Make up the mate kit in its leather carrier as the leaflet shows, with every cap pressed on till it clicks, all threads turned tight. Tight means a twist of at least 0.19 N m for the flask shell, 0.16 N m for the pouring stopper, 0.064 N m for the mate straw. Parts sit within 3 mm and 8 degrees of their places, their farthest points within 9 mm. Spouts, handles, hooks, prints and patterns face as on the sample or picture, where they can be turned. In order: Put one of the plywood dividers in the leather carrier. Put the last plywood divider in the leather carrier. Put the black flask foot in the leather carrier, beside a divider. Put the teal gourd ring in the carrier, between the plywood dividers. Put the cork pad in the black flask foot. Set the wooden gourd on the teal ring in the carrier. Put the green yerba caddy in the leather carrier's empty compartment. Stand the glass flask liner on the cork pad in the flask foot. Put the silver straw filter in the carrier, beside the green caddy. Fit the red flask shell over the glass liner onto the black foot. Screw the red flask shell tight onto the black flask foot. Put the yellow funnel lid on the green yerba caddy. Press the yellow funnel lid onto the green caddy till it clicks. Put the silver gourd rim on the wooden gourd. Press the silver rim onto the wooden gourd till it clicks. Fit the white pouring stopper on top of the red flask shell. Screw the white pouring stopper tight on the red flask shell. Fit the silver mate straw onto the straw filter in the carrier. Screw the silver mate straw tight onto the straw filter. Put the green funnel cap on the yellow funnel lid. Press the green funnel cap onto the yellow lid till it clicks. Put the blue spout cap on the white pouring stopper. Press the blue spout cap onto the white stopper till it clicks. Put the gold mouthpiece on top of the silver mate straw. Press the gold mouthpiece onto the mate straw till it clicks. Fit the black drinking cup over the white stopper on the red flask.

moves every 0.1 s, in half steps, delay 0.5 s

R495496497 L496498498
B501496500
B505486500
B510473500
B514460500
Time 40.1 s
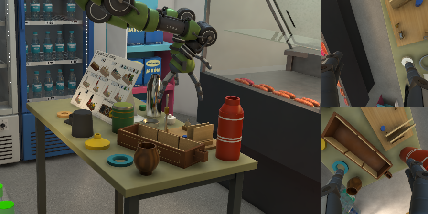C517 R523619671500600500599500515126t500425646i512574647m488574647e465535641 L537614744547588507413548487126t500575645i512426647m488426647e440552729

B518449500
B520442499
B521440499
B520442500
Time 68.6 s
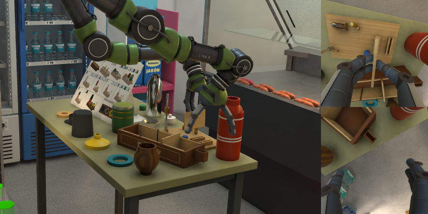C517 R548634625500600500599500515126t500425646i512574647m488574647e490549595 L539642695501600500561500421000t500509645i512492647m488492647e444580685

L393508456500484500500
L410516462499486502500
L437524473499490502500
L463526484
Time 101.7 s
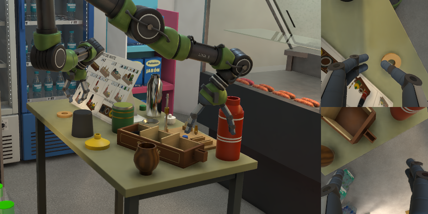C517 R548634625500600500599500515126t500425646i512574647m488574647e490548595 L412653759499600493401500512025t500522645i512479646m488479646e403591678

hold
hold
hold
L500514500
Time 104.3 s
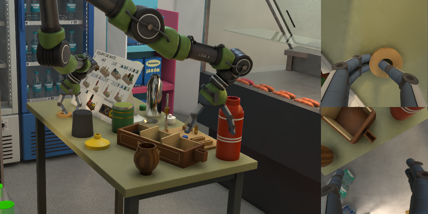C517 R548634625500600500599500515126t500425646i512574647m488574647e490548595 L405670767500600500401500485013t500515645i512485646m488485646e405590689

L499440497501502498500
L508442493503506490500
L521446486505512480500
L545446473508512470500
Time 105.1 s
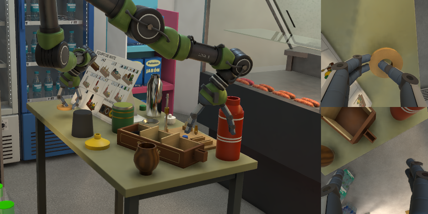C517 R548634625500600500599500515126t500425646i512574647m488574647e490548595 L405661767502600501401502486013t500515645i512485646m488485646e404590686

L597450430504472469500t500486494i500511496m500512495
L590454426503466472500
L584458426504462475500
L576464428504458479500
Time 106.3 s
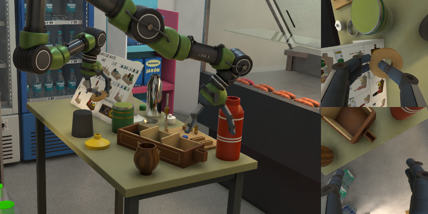C517 R548634624500600500599500515126t500425646i512574647m488574647e490548595 L446637739541588525422548460013t500515644i512485646m488485646e393590658

L547488436500454496500
L547490436497454496500
L547494436497454496500
L547496436495454497500
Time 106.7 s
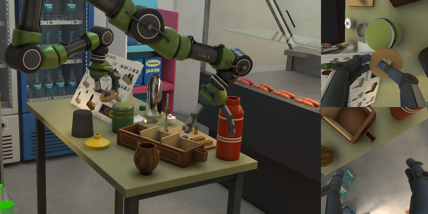C517 R548634624500600500599500515126t500425646i512574647m488574647e490548595 L456633729537585537438552441013t500515644i512485646m488485646e386588657

L550500435494454499500
L553504435491454500500
L554510431491456500500
L556520432488456501500
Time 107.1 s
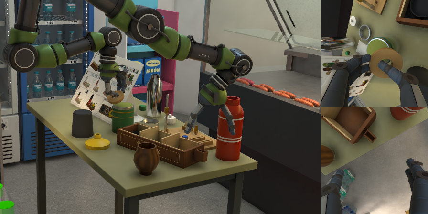C517 R548634624500600500599500515126t500425646i512574647m488574647e490548595 L464631719527584546457554427013t500515644i512485646m488485646e383588661

L556530432486458502500
L552542441481462502500
L544550452481468502500
L528550471484478501500
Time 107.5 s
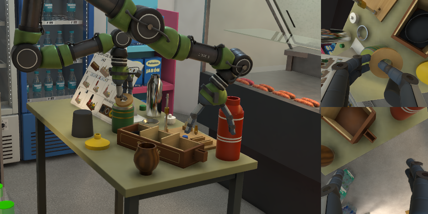C517 R548634624500600500599500515126t500425646i512574647m488574647e490548595 L472631708515586549479552417013t500515644i512485646m488485646e387590668

L514542485488486501500
L504526493
L499510497496498500500t500492497i500508497m500509497
hold
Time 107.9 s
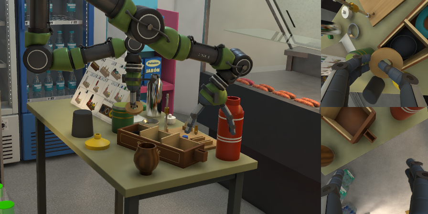C517 R548634624500600500599500515126t500425646i512574647m488574647e490548595 L482636697501589545500545411013t500515644i512485646m488485646e397591672

hold
Lt500491497
hold
L501506498
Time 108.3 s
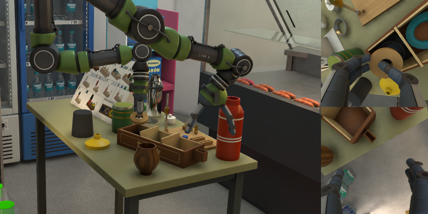C517 R548634625500600500599500515126t500425646i512574647m488574647e490549595 L486644693496592538509538408013t500515644i512485646m488485646e401591673

L501520498
L504534497
L501546498
L501550498501500498500
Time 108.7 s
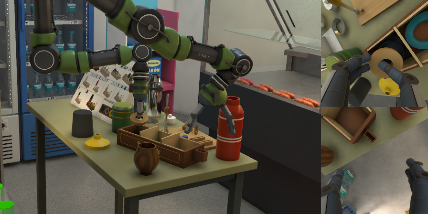C517 R548634624500600500599500515126t500425646i512574647m488574647e490549595 L486644693496593537510537408013t500515645i512485646m488485646e401591673

L498552499
L496550498
L496544498
L498536499
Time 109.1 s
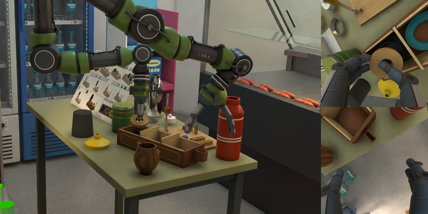C517 R548634624500600500599500515126t500425646i512574647m488574647e490549595 L486647692496593537510537408013t500515645i512485646m488485646e401591673

L498524499
L498516499
hold
hold
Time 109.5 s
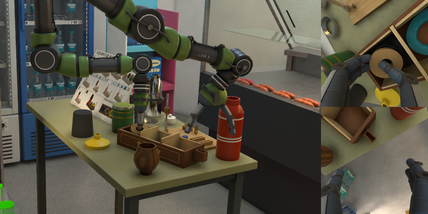C517 R548634625500600500599500515126t500425646i512574647m488574647e490549595 L486656692496593537510538408013t500515645i512485646m488485646e402591673

Lt500490496i500508497
Lt500488496i500509497m500510496
L498500499t500487495i500511496m500512495
Lt500490496i500509497m500509497
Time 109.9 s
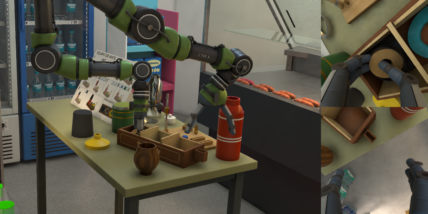C517 R548634624500600500599500515126t500425646i512574647m488574647e490549595 L486661692496593537510538408013t500516645i512485646m488485646e402591673

Lt500497499i500503499m500503499
Lt500501500i500499500m500499500
Lt500502500i500498500m500498500
Lt500503500i500497500m500497500
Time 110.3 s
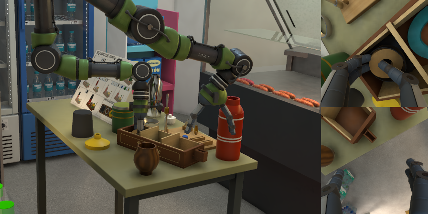C517 R548634624500600500599500515126t500425646i512574647m488574647e490548595 L486661692496593538510538408013t500515645i512485646m488485646e402591673

hold
Lm500498500
Lt500501500i500498500m500498500
L498496499t500501500
L498482499t500502500
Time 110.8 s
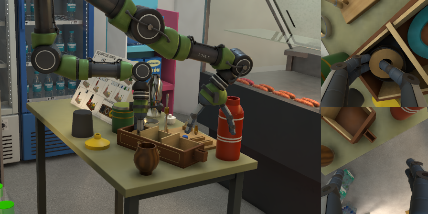C517 R548634624500600500599500515126t500425646i512574647m488574647e490549595 L486662692496593538510538408017t500518645i512483646m488483646e402591673

L498466499
L498448499
L498440499
L498444499
L498456499
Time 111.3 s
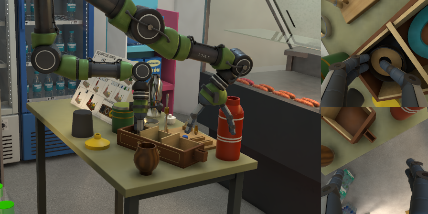C517 R548634624500600500599500515126t500425646i512574647m488574647e490549595 L486662692496593537510538408022t500520645i512481646m488481646e402591673

L498474499
hold
hold
hold
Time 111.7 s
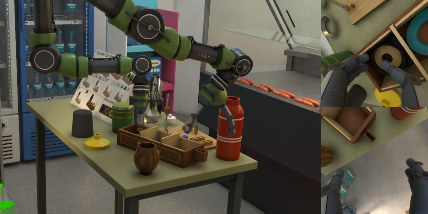C517 R548634625500600500599500515126t500425646i512574647m488574647e490549595 L486654692496593537510538408024t500521645i512481646m488480646e401591673

L500484487496500500500t500505501i500494501m500494501
L503470472492498498500t500513500i500486500m500486500
L508460439487494498500t500521500i500479500m500479500
L512464408483490498500t500520500i500479500m500480500
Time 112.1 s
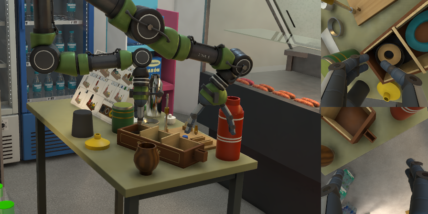C517 R548634624500600500599500515126t500425646i512574647m488574647e490549595 L486649692496593537510538408024t500521645i512480646m488480646e401591673

L515472380481486497500i500486500
L517480368479484496500m500493500
L517486363479484496500
L517488363479482496500
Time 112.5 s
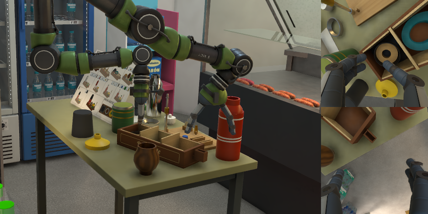C517 R548634625500600500599500515126t500425646i512574647m488574647e490549595 L487646690497594535511535407041t500530646i512472647m488472647e401591673

L517492363480482495500
L517492363480482495500
L518494361480482495500
L518494364480484495500
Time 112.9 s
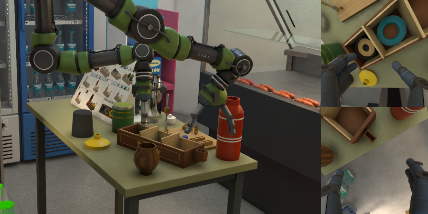C517 R548634624500600500599500515126t500425646i512574647m488574647e490549595 L490642670496597525519525405074t500546646i512455647m488455647e402591673

L516502374483484494500
L516508392483486494500
L510518422487490494500
L506522452489494495500
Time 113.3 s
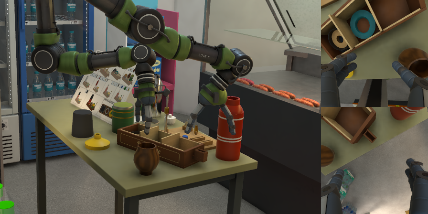C517 R548634624500600500599500515126t500425646i512574647m488574647e490549595 L493640647496599514529514405075t500546646i512455647m488455647e405591672

L502516479
L500510491496498498500
L498502499
hold
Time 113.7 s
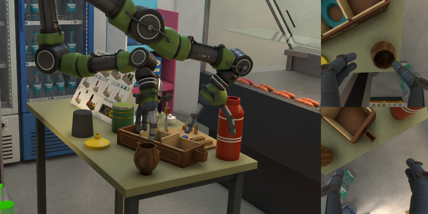C517 R548634624500600500599500515126t500425646i512574647m488574647e490549595 L496641626498600504538504407075t500546646i512455647m488455647e409591670

hold
hold
L500514500
L500530500
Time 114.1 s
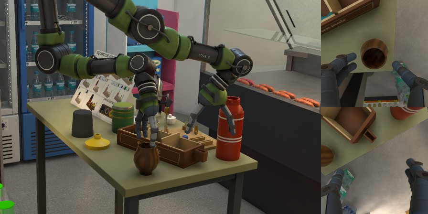C517 R548634624500600500599500515126t500425646i512574647m488574647e490549595 L497643621500600500539500408075t500546646i512455647m488455647e409591670

L500538500
L499536502
L499524502
hold
L498502499
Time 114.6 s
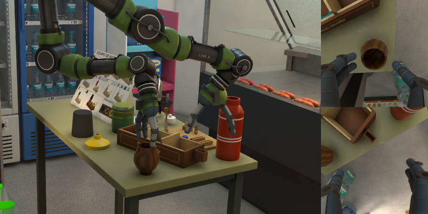C517 R548634624500600500599500515126t500425646i512574647m488574647e490549595 L497645621500600500540500408075t500546646i512455647m488455647e409591670

hold
hold
L496500498t500495500i500505500m500505500
hold
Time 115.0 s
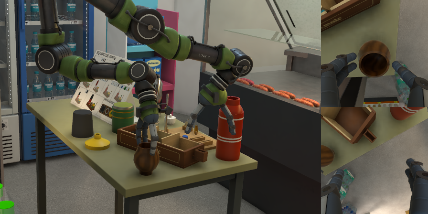C517 R548634624500600500599500515126t500425646i512574647m488574647e490549595 L497650622500600500540500408075t500546646i512455647m488455647e410591670

L496502498t500495500i500505500m500505500
L498500499t500495500i500505500m500505500
Lt500495500i500505500m500505500
Lt500495500i500505500m500505500
Lt500495500i500505500m500505500
Lt500498500i500502500m500502500
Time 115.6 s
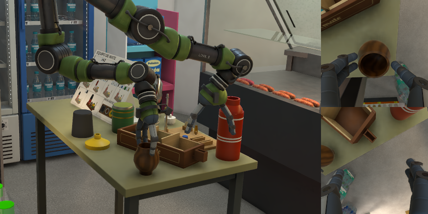C517 R548634624500600500599500515126t500425646i512574647m488574647e490549595 L497651621500600500540500408068t500543646i512458647m488458647e410591670

Lt500493498i500505499m500505499
Lt500487497i500509498m500509498
Lt500486497i500510498m500510498
L498496499t500486497i500511498m500511498
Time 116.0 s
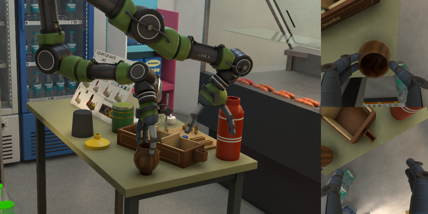C517 R548634624500600500599500515126t500425646i512574647m488574647e490549595 L497651621500600500540500408058t500538646i512463647m488463647e410591670

L498482499t500487498
L496464503
L492446521
L488434546
L485432575499502502500
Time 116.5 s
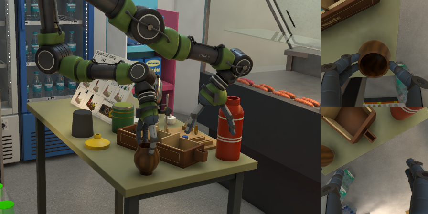C517 R548634624500600500599500515126t500425646i512574647m488574647e490549595 L497651621500600500540500408055t500536645i512464646m488464646e410591670

L486438600499504502500
L495446614
L506452619502504501500
L519454619502504501500
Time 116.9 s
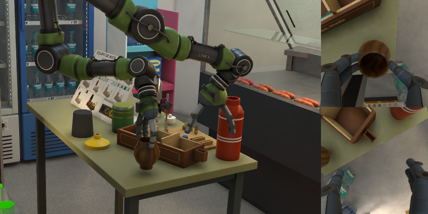C517 R548634624500600500599500515126t500425646i512574647m488574647e490549595 L497645623500600500540500408055t500536645i512464646m488464646e409591670

L531458618
L542464617501504498500
L548476611
L545500594
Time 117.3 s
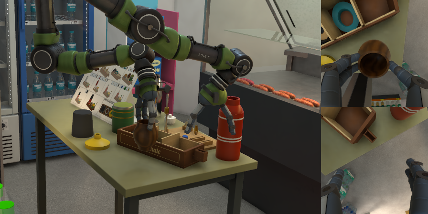C517 R548634624500600500599500515126t500425646i512574647m488574647e490549595 L495635640500600499538499408055t500536645i512464646m488464646e404591672

L535524569
L519538538
L508536515
L501524503
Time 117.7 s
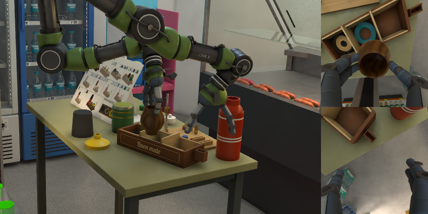C517 R548634624500600500599500515126t500425646i512574647m488574647e490549595 L501628660500600499536499407055t500536645i512464646m488464646e408591673

hold
hold
hold
hold
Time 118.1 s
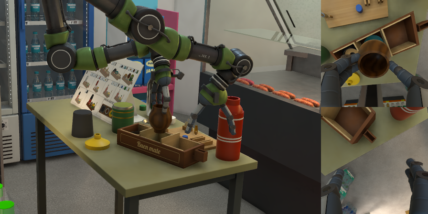C517 R548634625500600500599500515126t500425646i512574647m488574647e490549595 L507632671500600499536499407055t500536645i512464646m488464646e415590675

L497502496502500501500
L496506496504500502500
L496510496
L496514498
L498522499
L498530499
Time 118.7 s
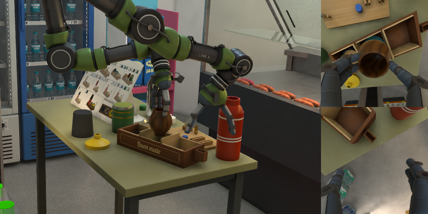C517 R548634625500600500599500515126t500425646i512574647m488574647e490549595 L507634671500600500536500407055t500536645i512464646m488464646e415590675

L498542499
L498548499
L498546499
L496538498
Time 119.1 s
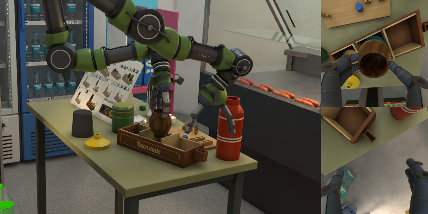C517 R548634625500600500599500515126t500425646i512574647m488574647e490549595 L506636671499600501536501407055t500536645i512464646m488464646e415590675

L496526498
L496518498
L498510499
L498504499
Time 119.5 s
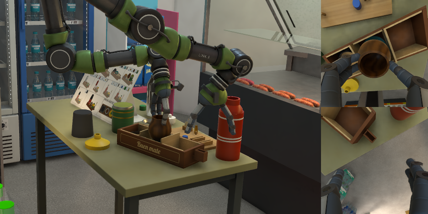C517 R548634625500600500599500515126t500425646i512574647m488574647e490549595 L506643671499600501536501407055t500536645i512464646m488464646e415590675

hold
hold
Lt500490499i500509499m500508499
Lt500497500i500503500m500503500
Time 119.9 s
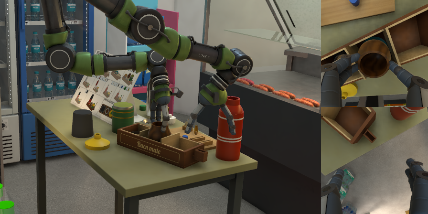C517 R548634625500600500599500515126t500425646i512574647m488574647e490549595 L506648671499600501536501407055t500536645i512464646m488464646e414590675

Lt500501500i500499500m500499500
Lt500502500i500498500m500498500
Lt500503500i500497500m500497500
Lt500504500i500496500m500496500
Lt500509500i500492500m500492500
Lt500507500i500494500m500494500
Lm500496500
hold
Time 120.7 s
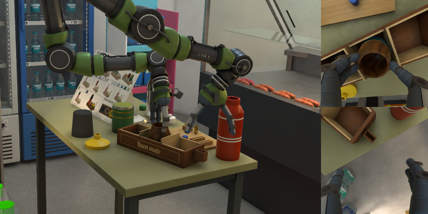C517 R548634624500600500599500515126t500425646i512574647m488574647e490549595 L506649671499600501536501407059t500538645i512462646m488462646e414590675

L498496499
L498480499
L498464499
L498456499
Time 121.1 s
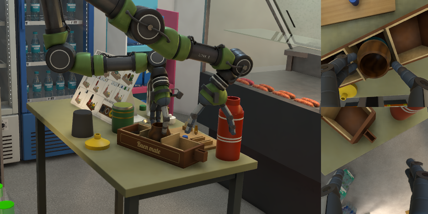C517 R548634625500600500599500515126t500425646i512574647m488574647e490549595 L506649671499600501536501407074t500546645i512455646m488455646e414590675

L499460497
L498472499
hold
L498494499
hold
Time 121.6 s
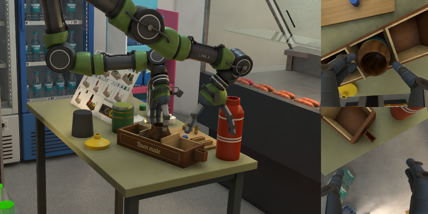C517 R548634625500600500599500515126t500425646i512574647m488574647e490549595 L506647671499600501535501407075t500546645i512455646m488455647e414590675

hold
L492486507500496500500t500508500i500492500m500492500
L483476521500490500500t500515500i500485500m500485500
L463472547500482500500m500486500
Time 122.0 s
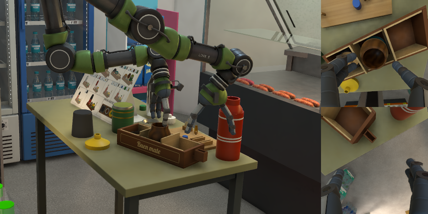C517 R548634624500600500599500515126t500425646i512574647m488574647e490549595 L506641671499600501536501407075t500547645i512455646m488455647e414590675

L447480572500476500500t500508500
L432488591500472500500
L425494601500472500500
L423496605500472500500
L423496605502470501500
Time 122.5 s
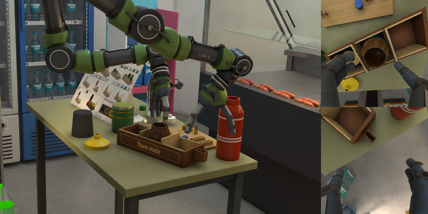C517 R548634624500600500599500515126t500425646i512574647m488574647e490549595 L506640672499600501537501407089t500554645i512447647m488448647e414590675

L423496605502470501500
L423494605502470501500
L422494607502472501500
L423494605502472501500
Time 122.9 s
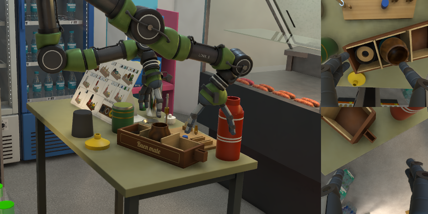C517 R548634625500600500599500515126t500425646i512574647m488574647e490549595 L496637686499600500551501414105t500562645i512440646m488440647e405591674

L430500595502474501500
L440506580502476501500
L457516555502480501500
L474520534502486501500
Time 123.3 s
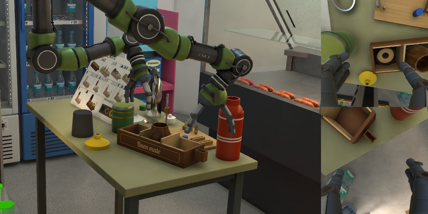C517 R548634625500600500599500515126t500425646i512574647m488574647e490549595 L483636704499600500565500424105t500562645i512440646m488440647e399591671

L488516514
hold
hold
hold
